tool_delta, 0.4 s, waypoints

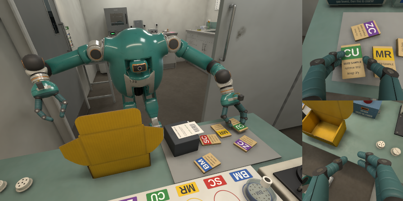R -407 326 465, 33 82 -46, -80 -1 -60, 23, tips 0 -21 145, 12 19 147, -12 19 147. L 390 463 539, 21 81 -54, -97 9 -24, 46, tips 0 33 146, 12 -25 146, -12 -34 147. Base. Camera 504, -3 51 86, 100 5 0

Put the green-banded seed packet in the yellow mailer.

R500500500500500500501t500500500i500500500m500500500 L507499490500500500484t500496499i500501500m500504499 B500500500
